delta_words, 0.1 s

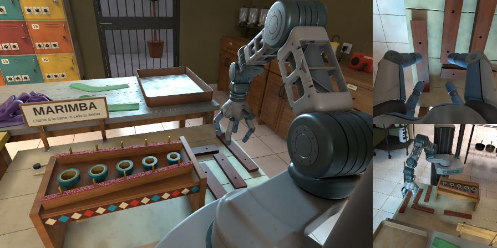R 195 471 743, -1 100 0, -91 -1 42, 83, tips 0 -51 158, 50 0 157, 0 51 157, -51 0 157. Base. Camera 1302, 1 49 87, 100 -2 0

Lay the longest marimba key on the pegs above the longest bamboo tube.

R right 27 down 26 away 29 tipaway 0 open 1t500500500i501500500m500500500r499500500 B500500500
